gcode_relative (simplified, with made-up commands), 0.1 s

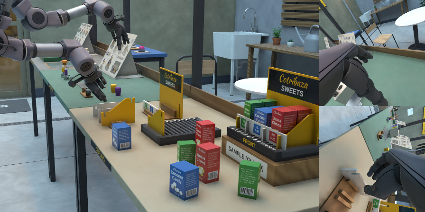R 338 -193 83, 53 -21 -82, 37 93 0, 22, tips 15 28 125, 22 65 125, 5 65 125, -11 40 66, -27 38 59. L 687 99 252, 23 -4 -97, -83 -54 -17, 96, tips 15 12 123, 26 -105 124, 5 -106 125, -16 -106 122, -40 -102 103. Base. Camera -611 -1488 460, 68 69 -25, 71 -70 1

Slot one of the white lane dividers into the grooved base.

T1 G91 G1 X3.7 Y-0.7 Z-4.9 A0.0 B0.0 C0.0 S19.0
